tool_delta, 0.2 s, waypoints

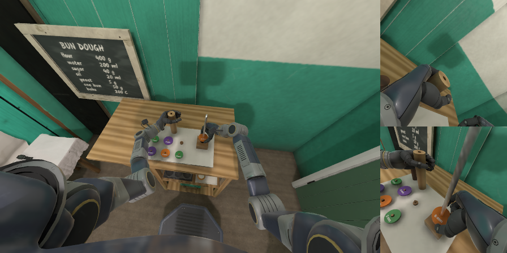R 79 678 417, -41 91 -12, -27 0 96, 30, tips 15 15 124, 16 75 125, 6 45 63, -10 43 56, -22 42 50. L -66 616 519, 99 0 13, 13 0 -99, 29, tips 15 -23 124, 21 -66 126, 4 -68 125, -12 -69 122, -28 -73 109. Base. Head 8 54. Camera 781, 0 81 59, 100 0 0

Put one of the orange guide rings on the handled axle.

R500500500500501500506t500495500i500505500m500500500r500499500l501499501 L500500500500500499486t500493500i500509499m500508500r500508500l500508500 B500500501 E497502
